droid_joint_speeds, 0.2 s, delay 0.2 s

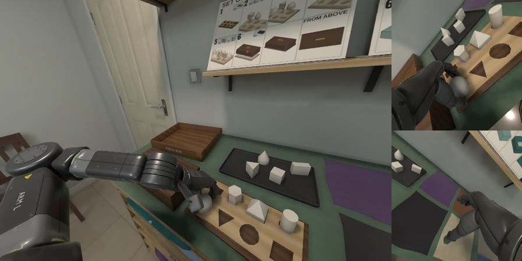R joints 140 65 -82 105 -86 100 -140, 440 -319 284, 0 0 -100, 100 0 0, 96, tips 15 -12 123, 21 106 124, 4 106 125, -13 107 122, -28 104 102. L joints 136 74 -118 143 69 -65 59, 392 223 35, 2 1 -100, -96 27 -1, 67, tips 15 -6 125, 24 -87 125, 6 -87 125, -10 -40 63, -22 -40 57. Torso joints 176. Base. Head 34 17. Camera 161 53 429, 72 54 -43, 56 -82 -10

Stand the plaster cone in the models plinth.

[0.00, 0.00, 0.00, 0.00, 0.00, 0.00, 0.00, 0.00, 0.000, 0.000, 0.000, 0.000, 0.000, 0.000, 0.000, 0.000, 0.000, 0.000, 0.000, 0.000, 0.000, 0.000, 0.000, 0.11, -0.01, 0.12, -0.03, 0.23, -0.10, -0.07, 0.31, 0.000, 0.000, 0.000, 0.000, 0.000, 0.000, 0.000, 0.000, 0.000, 0.000, 0.000, 0.000, 0.000, 0.000, 0.000, 0.000, 0.000, 0.000, 0.00, 0.00, 0.00]
